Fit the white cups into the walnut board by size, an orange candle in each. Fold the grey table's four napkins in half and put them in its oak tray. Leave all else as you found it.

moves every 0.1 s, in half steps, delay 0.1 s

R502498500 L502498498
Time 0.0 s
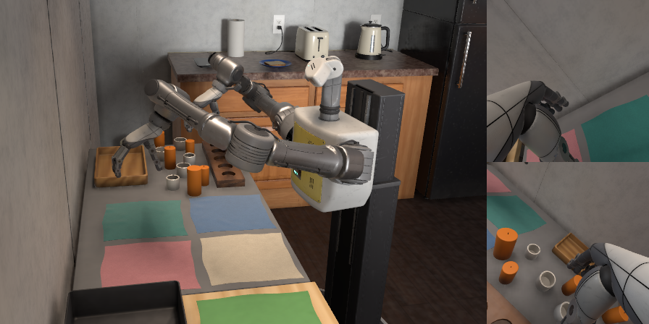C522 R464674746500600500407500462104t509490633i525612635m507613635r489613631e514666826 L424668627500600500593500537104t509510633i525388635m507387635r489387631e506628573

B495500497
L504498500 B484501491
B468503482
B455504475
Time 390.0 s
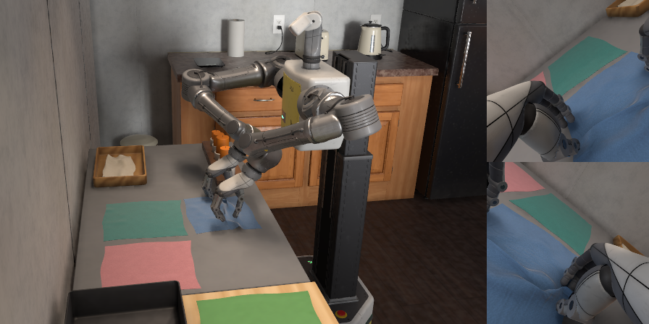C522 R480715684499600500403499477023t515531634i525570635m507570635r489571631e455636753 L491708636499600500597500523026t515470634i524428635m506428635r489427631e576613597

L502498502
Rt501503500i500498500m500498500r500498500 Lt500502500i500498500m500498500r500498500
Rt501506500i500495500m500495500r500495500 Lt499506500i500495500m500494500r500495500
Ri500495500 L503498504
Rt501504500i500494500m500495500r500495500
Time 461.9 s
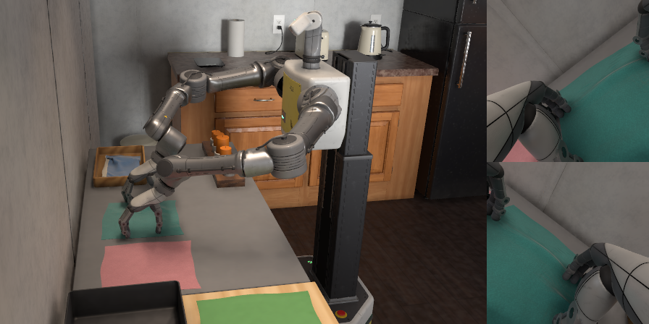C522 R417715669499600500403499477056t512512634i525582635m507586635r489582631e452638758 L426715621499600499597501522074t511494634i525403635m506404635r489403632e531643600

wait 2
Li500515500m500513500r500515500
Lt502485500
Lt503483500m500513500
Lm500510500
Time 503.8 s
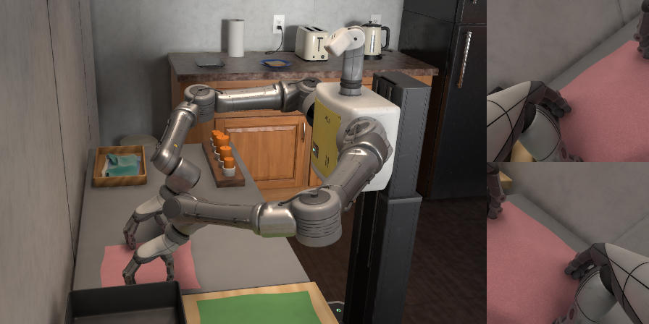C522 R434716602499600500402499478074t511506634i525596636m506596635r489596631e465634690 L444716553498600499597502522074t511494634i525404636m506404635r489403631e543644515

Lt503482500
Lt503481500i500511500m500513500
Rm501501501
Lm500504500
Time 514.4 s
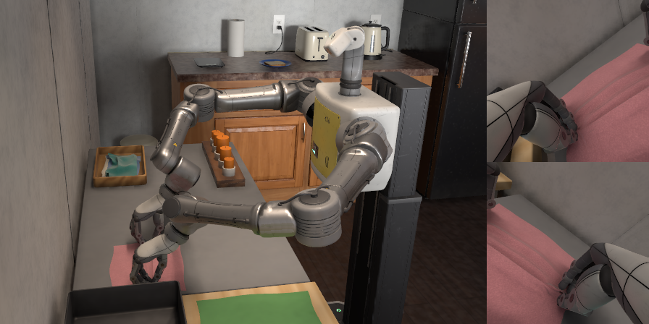C522 R434715602500600500402499478003t517540635i525560635m506559634r489573631e465634690 L444715553498600500597502522000t517457634i524446632m506443632r489427631e543644515

hold
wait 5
R500496502 L504498499
R500490502 L504492499
R502484502 L502486502
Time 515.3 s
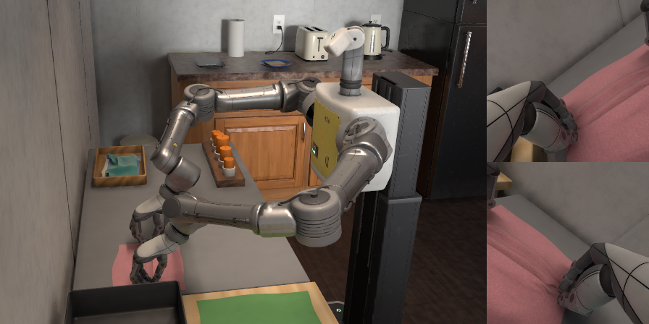C522 R434715602499600500402499478000t517541635i524557633m506556632r489573631e465634690 L444715553498600500597502522000t517457634i524446632m506443632r489427631e543644515

R503478504m500497498 L502480502
R503476504 L503476504
R501478504 L501476504
R502482502 L501480504
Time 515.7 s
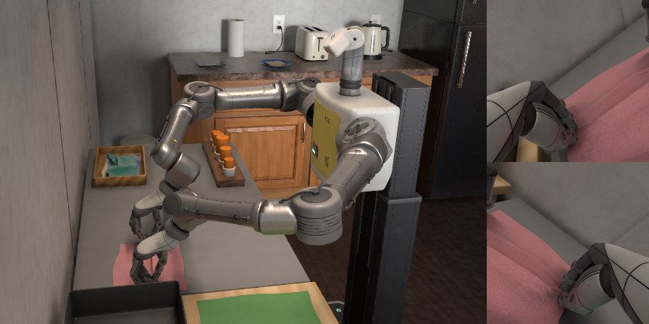C522 R434711602499600500402499478000t517541634i524556633m506555631r489573631e464631691 L444712553498600499597502523000t517456634i524446632m506446631r489427631e544642515

R500486502 L500486502
hold
hold
hold
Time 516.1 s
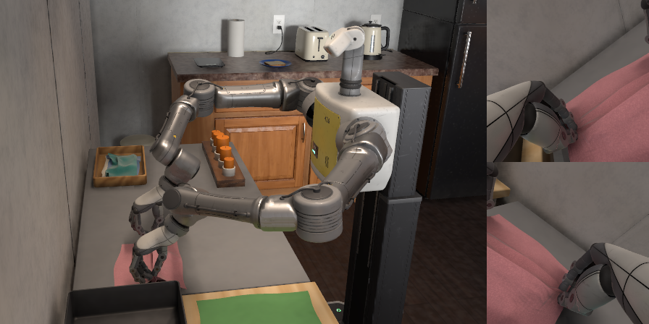C522 R434709602499600500402499478000t517541634i524556633m506555631r489573631e464630691 L444709553498600499597502523000t517456634i524446632m506446631r489427631e544641515

hold
R502496502 L502494502
R502492502 L502490502
R502484502 L503484504
R503480504 L503478504
R503474504 L500472502
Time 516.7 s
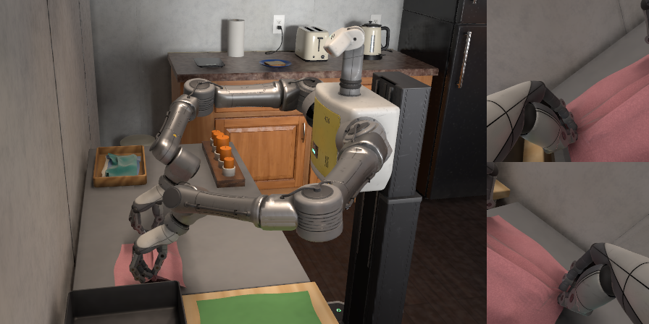C522 R434708602499600500402499478000t517541634i524556633m506555631r489573631e464629691 L444708553498600499597502522000t517456634i524446632m506446631r489427631e544640514

R502468502 L500468502
R500464502 L502464502
R500462502 L502460502
R502460502500500502500 L501458504
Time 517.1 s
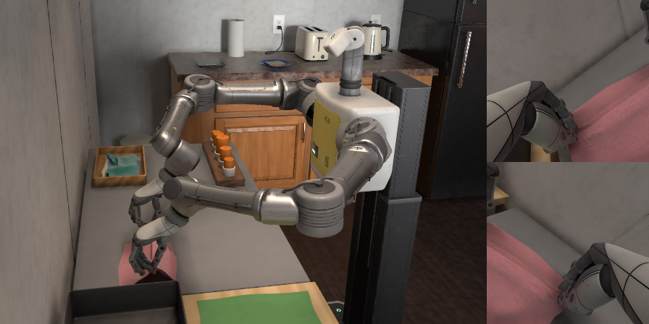C522 R434701602499600500402499478000t517541634i524556633m506555631r489573631e464625692 L444702553498600499597502522000t517456634i524446632m506446631r489427631e544637514

R502460502 L501458504
R502460502 L502458502
R500460502 L502458502
R500460502 L503458504
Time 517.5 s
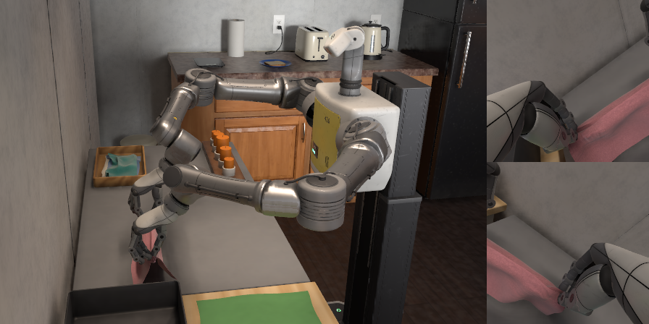C522 R434693602498600500402498478000t517541634i524556633m506555631r489573631e465620693 L444694553498600499597502522000t517456634i524446632m506446631r489427631e545633514

R500460502 L503460504
R502458502 L501458504
R502460502 L501460504
R502464502 L502462502
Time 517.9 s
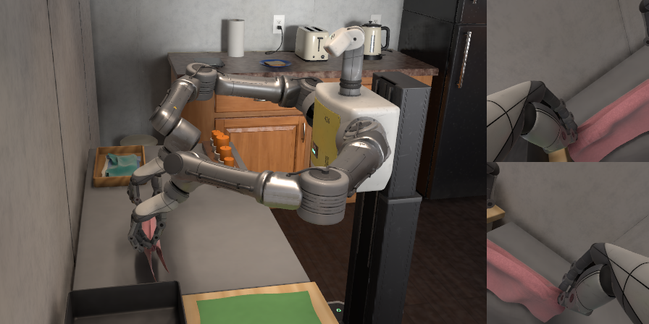C522 R434685602499600500402499478000t517541634i524556633m506555631r489573631e465616693 L444685553498600499597502522000t517456634i524446632m506446631r489427631e545630514

R502466502 L502464502
R502472502498498502500 L502470502
R500476502 L500476502
R500484502500500500500 L501482504
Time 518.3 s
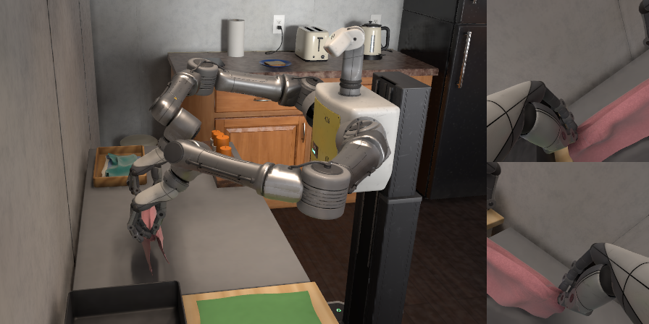C522 R434679602498600500402498478000t517541634i524556633m506555631r489573631e466612694 L444679553498600499597502522000t517456634i524446632m506446631r489427631e545627514

R502488502 L501488504
R502494502
L502496502
hold
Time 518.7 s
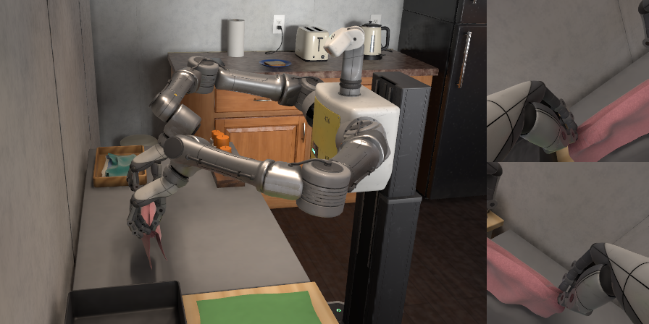C522 R434676601498600500403498477000t517541634i524556633m506555631r489573631e466611694 L444676553498600499597502522000t517456634i524446632m506446631r489427631e545626514

hold
hold
hold
hold
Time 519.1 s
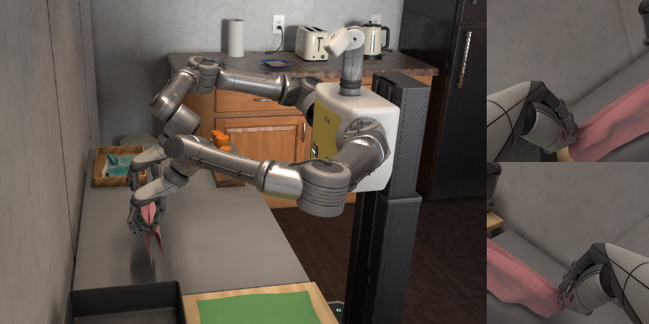C522 R434676601498600500403498477000t517541634i524556633m506555631r489573631e466611694 L444676553498600499597502522000t517456634i524446632m506446631r489427631e545626514

hold
hold
hold
hold
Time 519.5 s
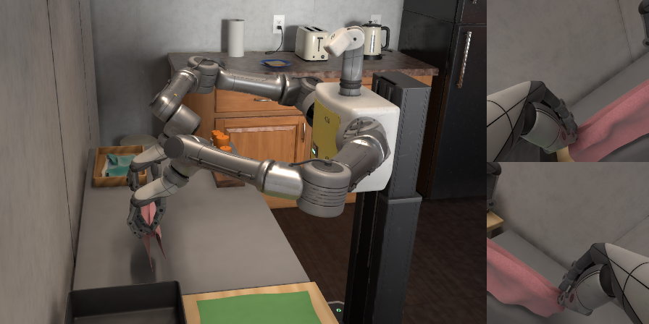C522 R434676601498600500403498477000t517541634i524556633m506555631r489573631e466611694 L444676553498600499597502522000t517456634i524446632m506446631r489427631e545626514

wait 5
R501498506 L501498506
R500498510 L500498510
R497498517 L497496515
R496498521 L496496521
R494496525 L494496525
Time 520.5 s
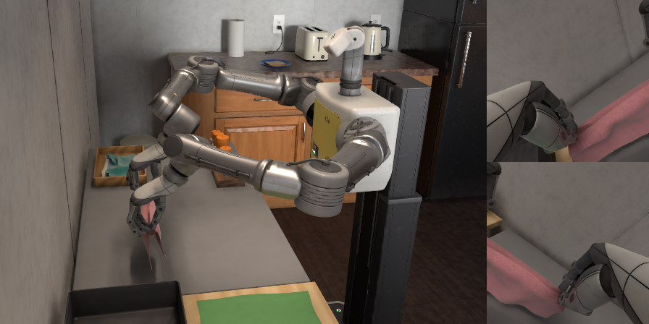C522 R433676603498600500403498477000t517541634i524556633m506555631r489573631e466611696 L443676555498600499597502522000t517456634i524446632m506446631r489427631e544626514

R493496530 L494498532
R492496536 L490496536
R489498541 L489496541
R486496547 L488496547
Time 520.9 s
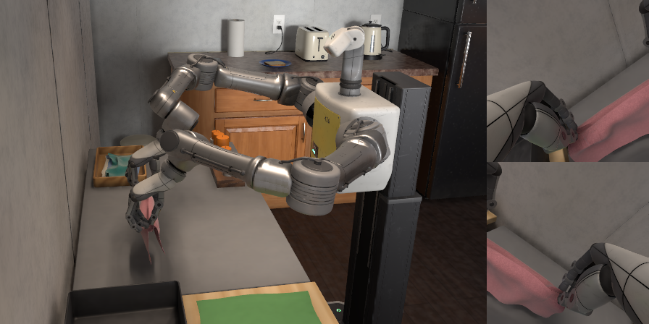C522 R431676610498600500403498477000t517541634i524556633m506555631r489573631e465610701 L441676561498600499597502522000t517456634i524446632m506446631r489427631e540626516

R485496552 L487496551
R484496556 L484496558
R484498558500500502500 L484496560
R482496560 L484496560
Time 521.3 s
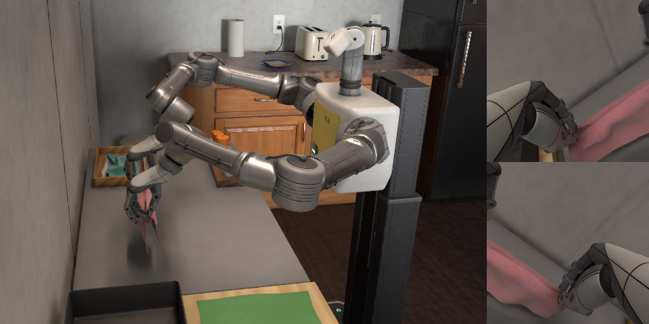C522 R428676620498600500403498478000t517541634i524556633m506555631r489573631e464610711 L438676572498600499597502522000t517456634i524446632m506446631r489427631e533627521

R482496560 L484496558500500502500
R482496560 L482496560
R484496560 L482496560
R484496558 L482494560
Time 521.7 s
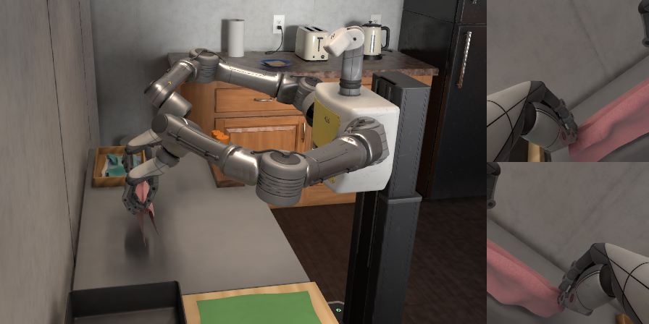C522 R424675632497600500403497477000t517541634i524556633m506555631r489573631e464609722 L434675584498600500597502522000t517456634i524446632m506446631r489427631e524627527

R482496558 L484496560
R482496560 L484496558
R482496560 L484496558
R484496558 L484496558
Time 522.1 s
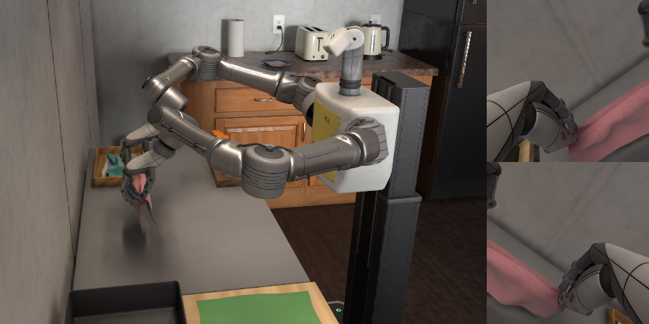C522 R420675643497600500403497477000t517541634i524556633m506555631r489573631e466609733 L431675595498600500597502522000t517456634i524446632m506446631r489427631e516627535

R484496558 L484496558
R484496558 L484496558500500502500
R482496558498500502500 L484496558
R484496558 L484496558
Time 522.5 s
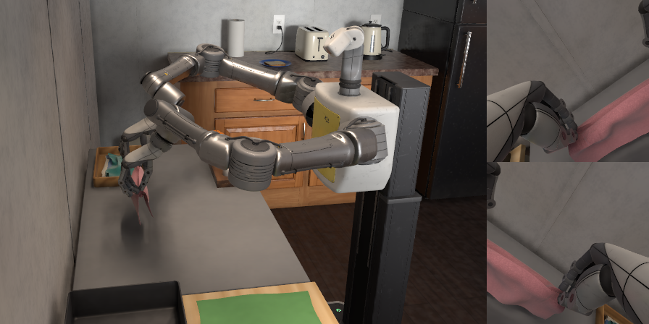C522 R416675657497600500403497477000t517541634i524556633m506555631r489573631e469610744 L426674608497600500597503522000t517456634i524446632m506446631r489427631e508626544

R484496556 L486498557
R485496553 L486498555
R485496552 L487496551
R486496547 L488496545
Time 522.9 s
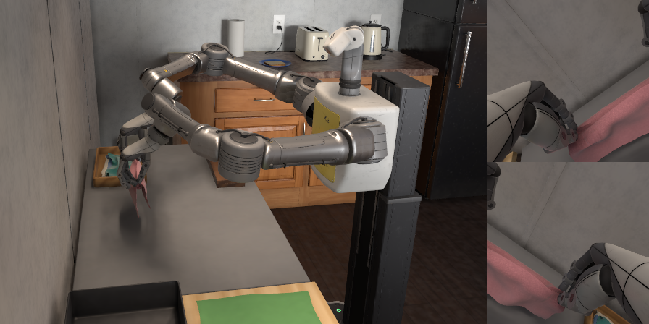C522 R412674667496600499403496477000t517541634i524556633m506555631r489573631e472610754 L423674619497600500597503523000t517456634i524446632m506446631r489427631e502626554

R489496541 L489496541500500502500
R492498534 L492496534
R493498528 L493496530
R494496523 L494498521
